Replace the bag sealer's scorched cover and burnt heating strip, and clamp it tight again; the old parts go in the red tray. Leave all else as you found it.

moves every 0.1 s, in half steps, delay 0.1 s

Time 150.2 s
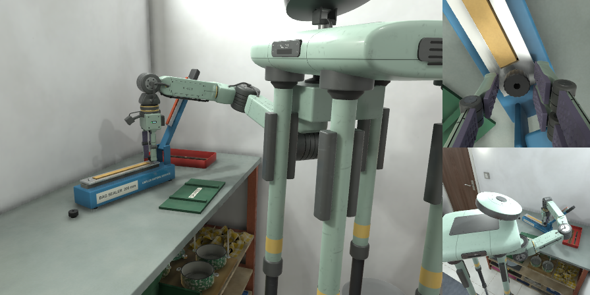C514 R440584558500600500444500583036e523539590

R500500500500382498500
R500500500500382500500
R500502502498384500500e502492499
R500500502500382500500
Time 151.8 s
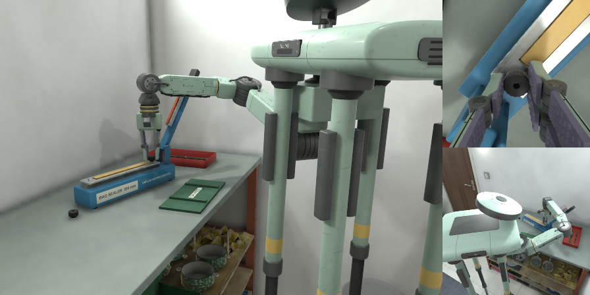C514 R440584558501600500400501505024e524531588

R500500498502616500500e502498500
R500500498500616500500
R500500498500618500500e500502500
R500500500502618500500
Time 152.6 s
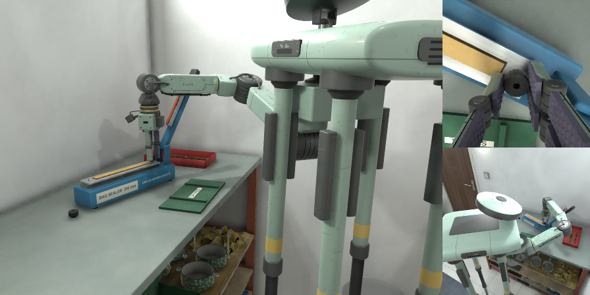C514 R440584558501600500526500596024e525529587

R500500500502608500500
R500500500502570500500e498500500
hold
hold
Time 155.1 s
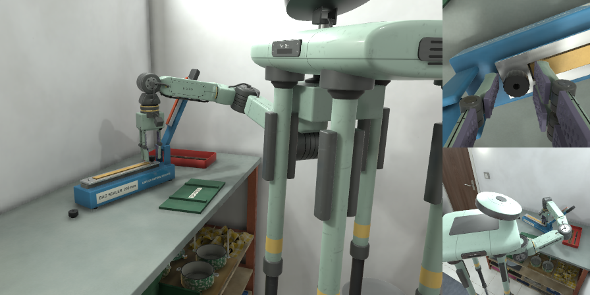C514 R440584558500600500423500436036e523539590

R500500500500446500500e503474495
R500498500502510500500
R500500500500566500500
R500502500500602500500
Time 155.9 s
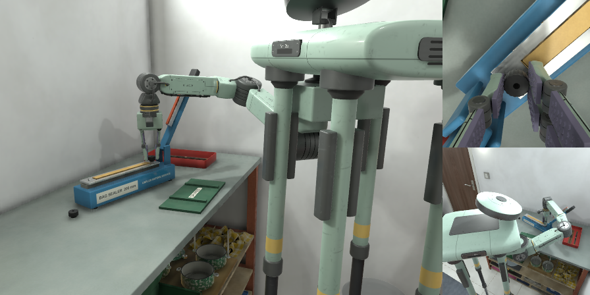C514 R440584558501600500400501506024e524530588

R500502500502616500500e502494499
R500502500502618500500
R500502500501620502500e502498500
R500502500501620502500e500504502
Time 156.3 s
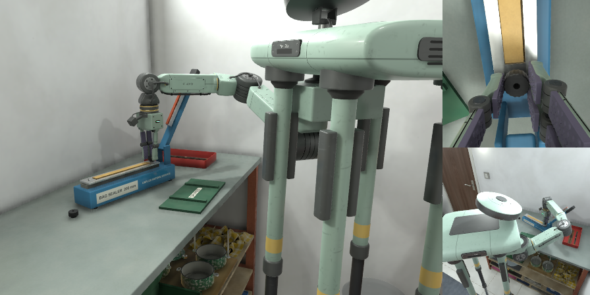C514 R440584558501600500433500574024e525528587

R500502500502618500500e502500500
R500502500502618500500e500506502
R500502500502620500500
R500502500502618500500e500500500
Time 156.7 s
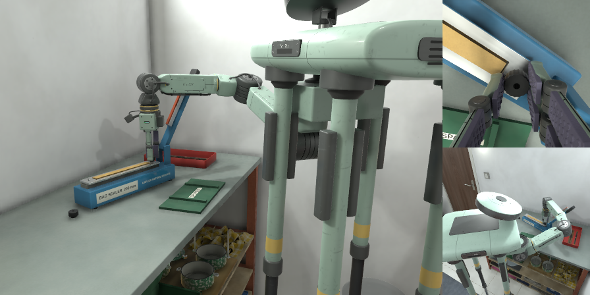C514 R440584558500600500516500599024e525529587

R500502500502616500500e500506502
R500502500500608500512
R500502498500556500500
R500500498502490500500
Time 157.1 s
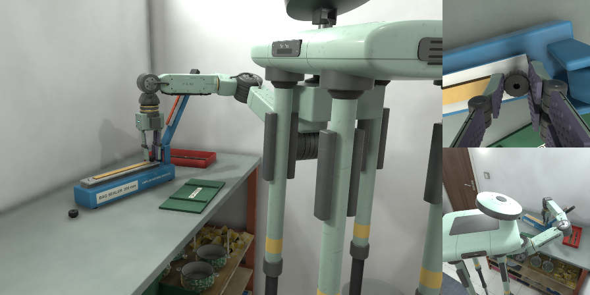C514 R440584558500600500581500558026e525528587

R500500500500434500500
R500500500500398498500
R500500500500386500500
R500500500500382500500
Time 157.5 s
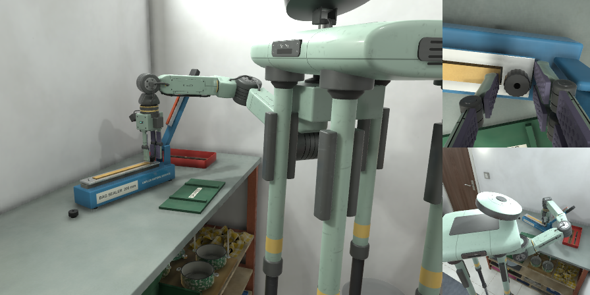C514 R440584558500600500530500596036e524532588

R502500500500380500500
R500500500500380498500
R500500500500384498500
R500500500500382500500
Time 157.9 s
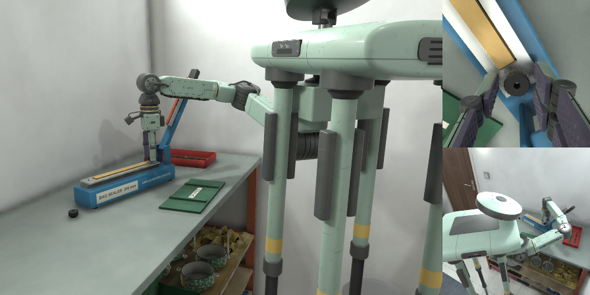C514 R440584558501600500453500588036e523536589

R500500500498382500500
R500500500500384500500e500498500
R500500500500384500500
R502500500500382500500
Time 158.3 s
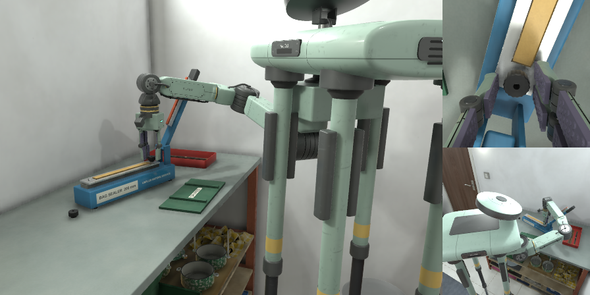C514 R440584558500600500402500520036e523539590

R500502502500382498500e500492498
R500500500500380498500
R500498500500384500500
R500500500498390500481
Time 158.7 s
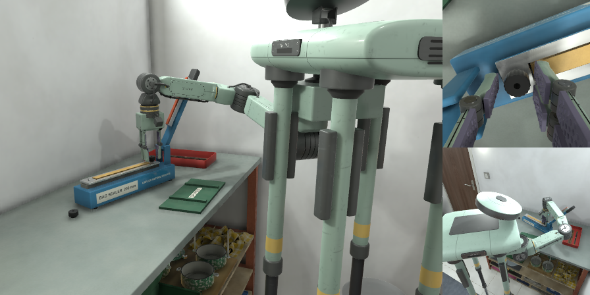C514 R440584558500600501423501436036e523539590

R500500500500448500500
R498500500500510500500
R500500500500566500500
R500500500500600500500
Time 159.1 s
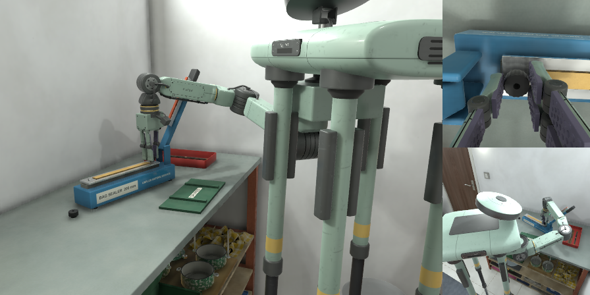C514 R440584558500600500439500421025e522541590

R500500500500614500500
R500500500502616500500
R500500500502618500490
R500500500500620500500
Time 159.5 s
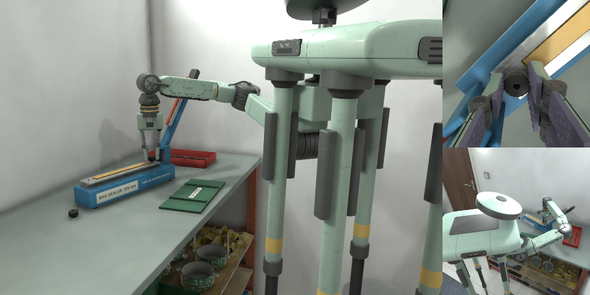C514 R440584558500600500400500494024e523537589

R500500500500618500500
R500500500502620500500
R500500500502620500500
R500500500502618500500e503488497
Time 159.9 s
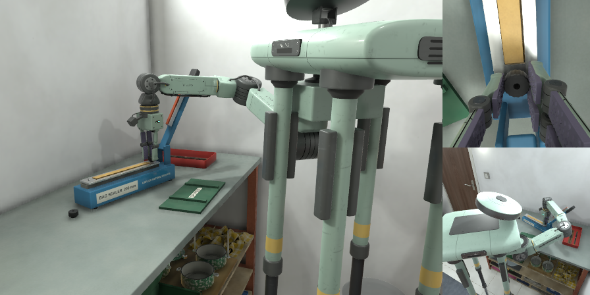C514 R440584558501600500434500575024e524531588

R500500500502616500500
R500500500502618500500e503492497
R500500500502618500500e500506502
R502500500502618500500
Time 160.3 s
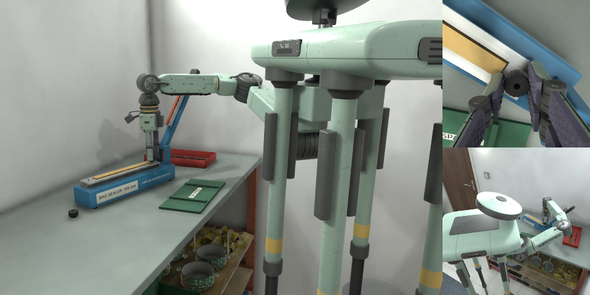C514 R440584558500600500516500599024e525528587

R500500500502618500500e498504501
R500500500502610500500
R500500498500568498500
R500500498500524498500
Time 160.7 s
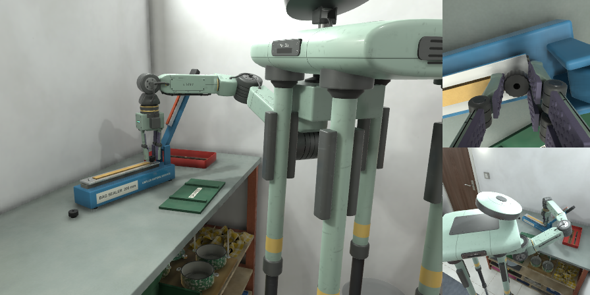C514 R440584558500600500583500556024e525529587

hold
hold
R500500498500482500512
R500500498500462498500
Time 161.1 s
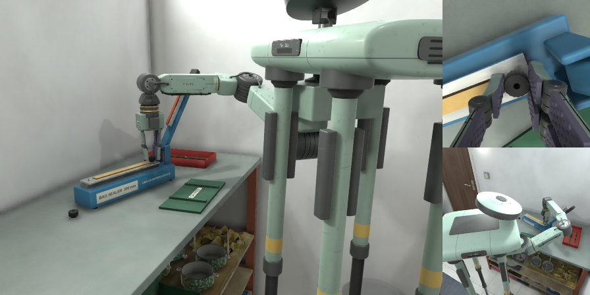C514 R440584558500600500585500553024e525528587

R500500498500428498500
R500500500500398500500e494532509
R502502500500386500500
R502502500500380500500
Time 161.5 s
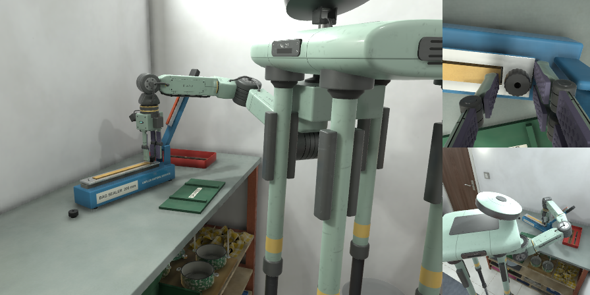C514 R440584558500600500540500592036e524532588

R500500500500382498500
R500500500500384498500
R500500500500382500500
R500500500498384500500
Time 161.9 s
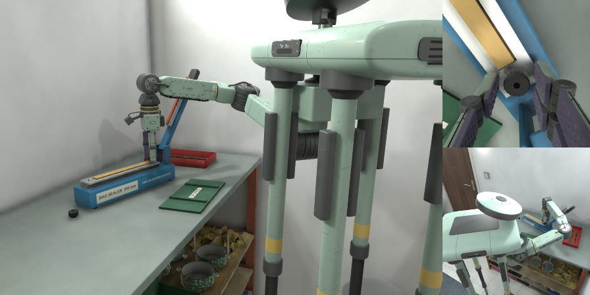C514 R440584558500600501454499589036e523537589

R500500500500382498500e502500500
R500500500500382500500
R500498500500380500500
R500500502500380498500e500494498
